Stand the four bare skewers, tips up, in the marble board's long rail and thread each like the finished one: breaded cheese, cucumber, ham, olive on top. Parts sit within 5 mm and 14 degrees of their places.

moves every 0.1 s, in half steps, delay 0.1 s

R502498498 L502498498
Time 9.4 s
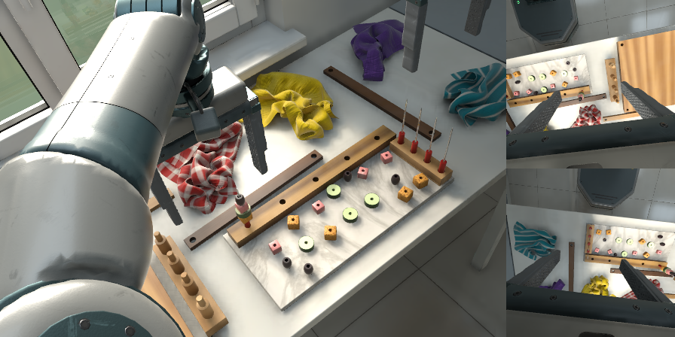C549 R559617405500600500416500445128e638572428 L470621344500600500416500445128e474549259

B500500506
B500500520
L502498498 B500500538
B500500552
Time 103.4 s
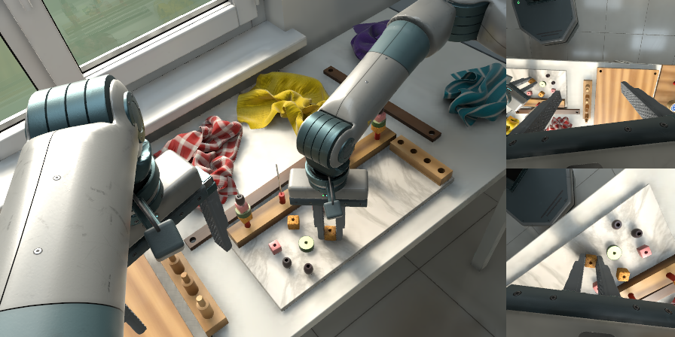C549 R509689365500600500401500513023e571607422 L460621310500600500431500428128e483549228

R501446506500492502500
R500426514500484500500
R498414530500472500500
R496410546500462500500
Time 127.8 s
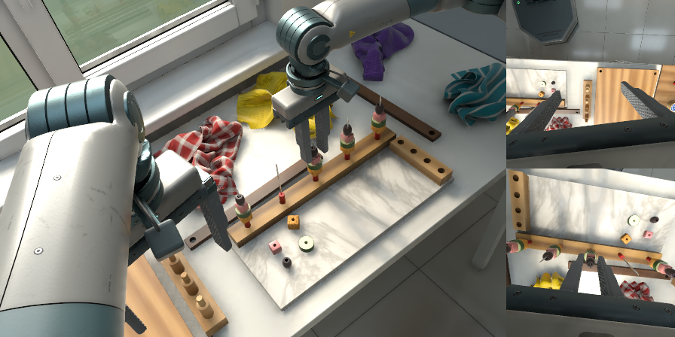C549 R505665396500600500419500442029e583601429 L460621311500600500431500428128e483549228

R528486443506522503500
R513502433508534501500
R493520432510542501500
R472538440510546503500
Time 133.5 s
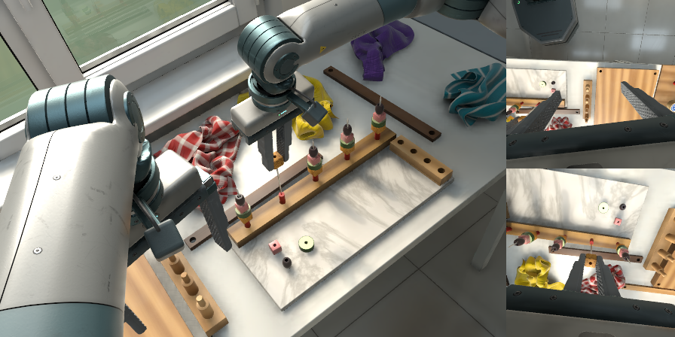C549 R486655384491599513418500442023e568592415 L460621310500600500431500428128e483549228

R504586501
R504590499
R504584501
R502564498e496534503
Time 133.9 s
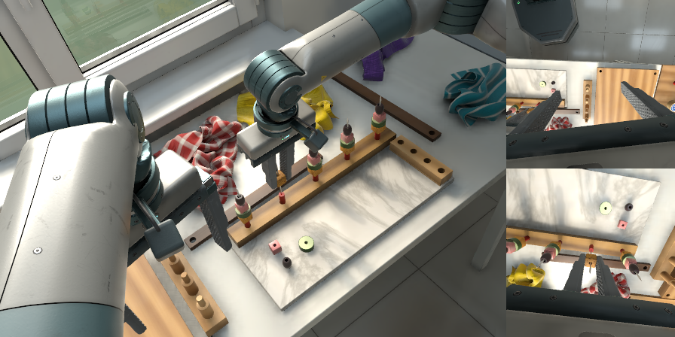C549 R486669384491599513418500442023e567599416 L460621311500600500431500428128e483549228

R504544499
R502522498
R502510500500498502516
hold
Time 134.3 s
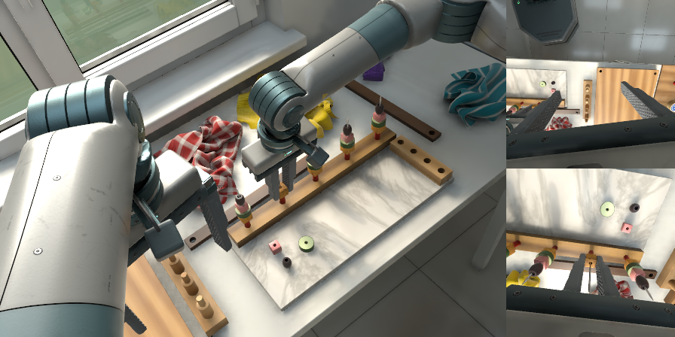C549 R486677384491599513418500442023e567604417 L460621310500600500431500428128e483549228

hold
R504498501500500500500
hold
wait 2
R510494489
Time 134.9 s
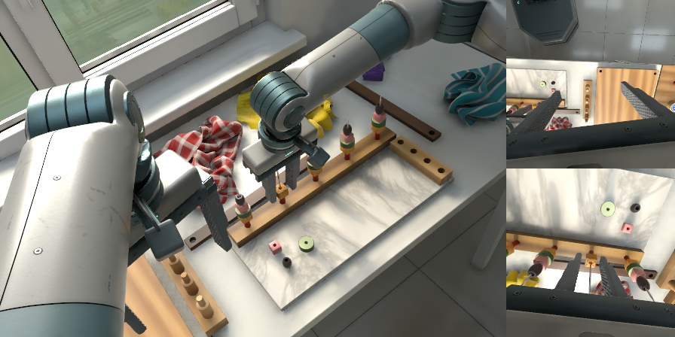C549 R486677384491599513419500442039e567604417 L460621310500600500431500428128e483549228

R517490476
R533486448494500497500
R547490421491500493500
R549508402485500488500
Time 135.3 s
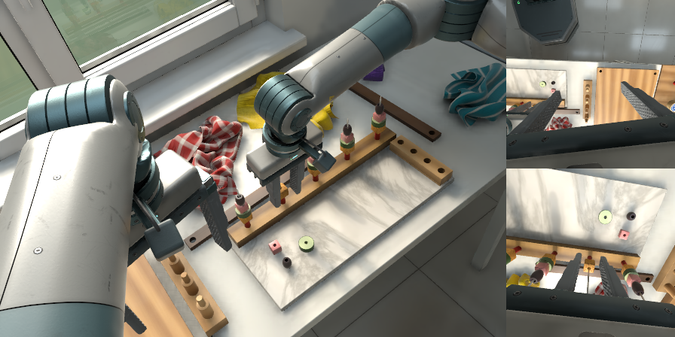C549 R489676379491599511419500442039e567603417 L460621310500600500431500428128e483549228

R544526397481500487500
R532532413483500488500
R522526438487500492500
R512514467493500495500
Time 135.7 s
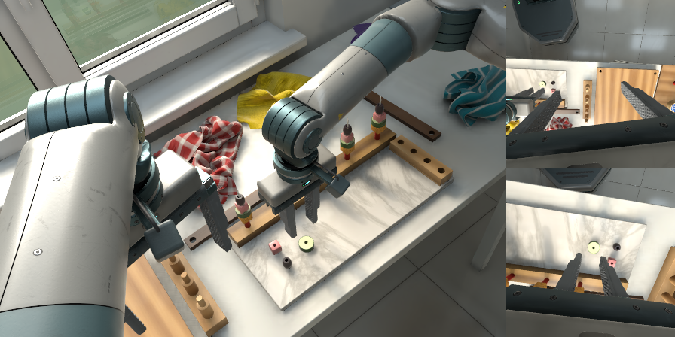C549 R496680364498600502419500442039e564606415 L460621310500600500431500428128e483549228

R508506485
hold
hold
hold
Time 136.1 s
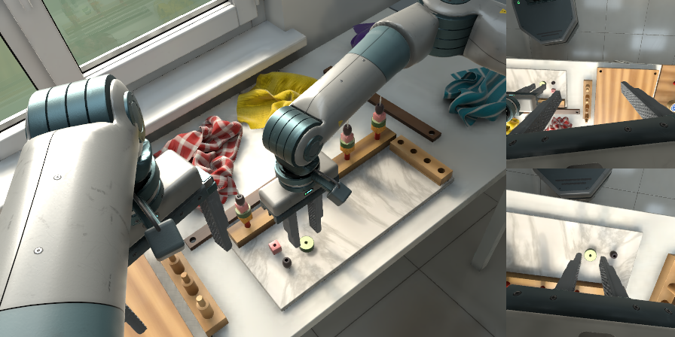C549 R497681361500600500419500442039e563608414 L460621310500600500431500428128e483549228

hold
R504514501
R504530501
R504542501
R502544500500500500497
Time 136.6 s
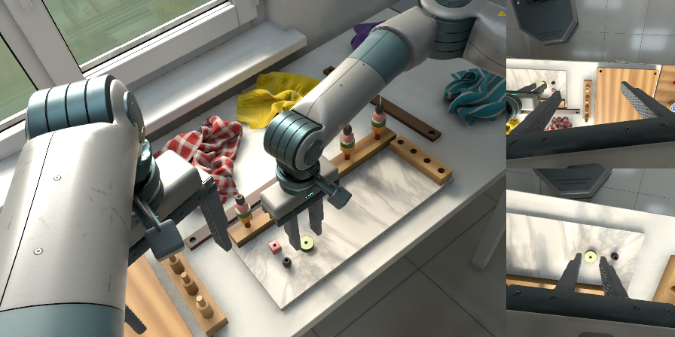C549 R497684361500600500419500442039e563610414 L460621310500600500431500428128e483549228

R502534500
R502522500500500500497
hold
R502502500500500500497
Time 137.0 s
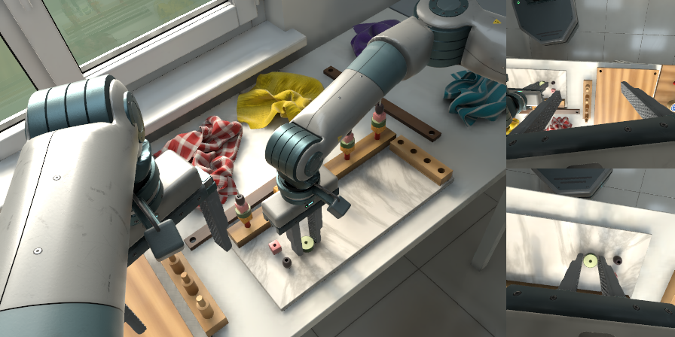C549 R497690361500600500419500442033e563614414 L460621310500600500431500428128e483549228

hold
R504498499500500500497
hold
R504498501500500500497
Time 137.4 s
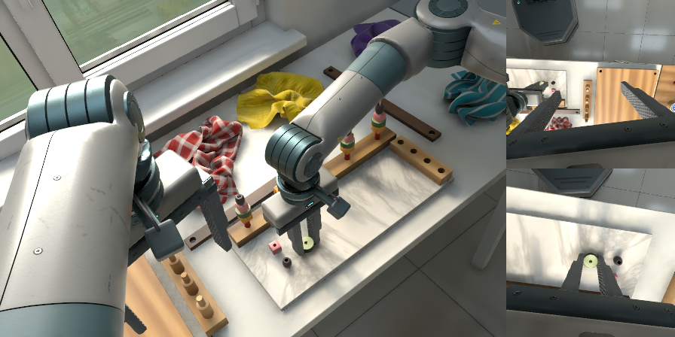C549 R497690361500600500419500442028e562614414 L460621310500600500431500428128e483549228

hold
R502492500
R502480500
R502458500
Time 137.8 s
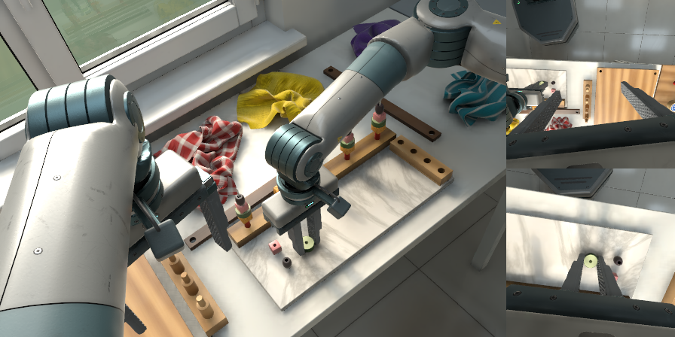C549 R497690361500600500419500442027e563614414 L460621310500600500431500428128e483549228

R499432504
R496410514
R488396529
R482390546
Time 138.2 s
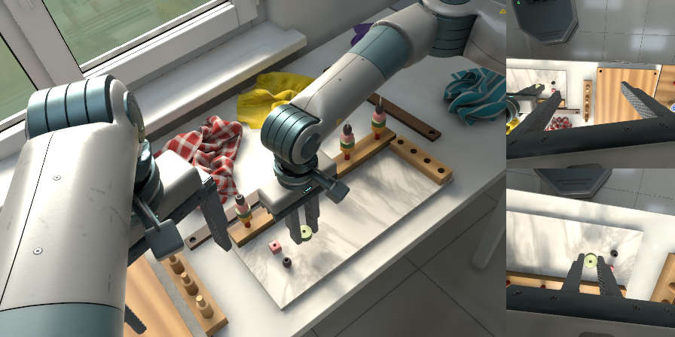C549 R496679362500600500419500442027e563609414 L460621310500600500431500428128e483549228

R476390557e512440498
R473394565
R470398573
R468408574
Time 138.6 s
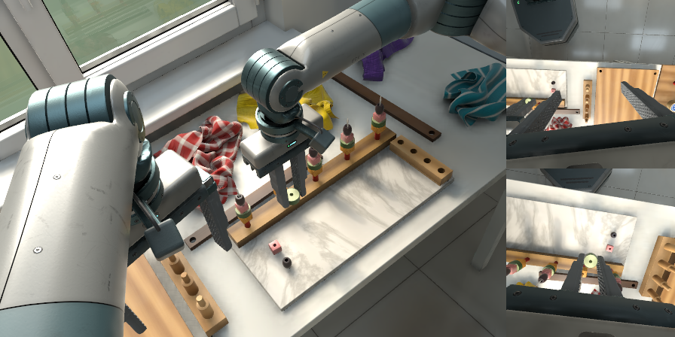C549 R492661372500600500419500442027e565599414 L460621311500600500431500428128e483549228

R468418574
R473440565
R482466548
R490488531
